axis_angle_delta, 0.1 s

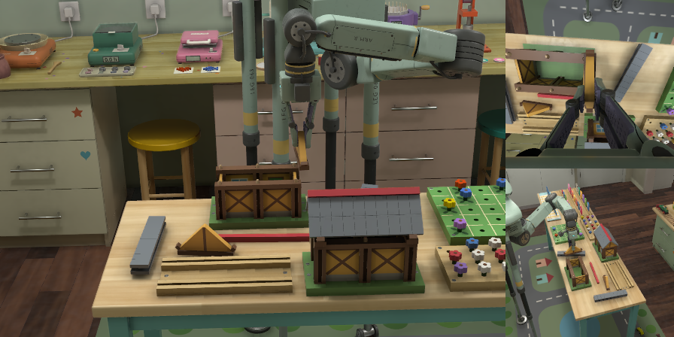R 476 -250 189, 1 0 -100, 31 95 1, 13. Base. Camera 1911 -908 831, -85 32 -41, 37 93 -3

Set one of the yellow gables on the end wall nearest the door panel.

position: -0.6 -1.0 -1.3; rotation: -0.07 0.16 -0.98 3.0; gripper: 0.0
base: 0.0 0.0 0.0
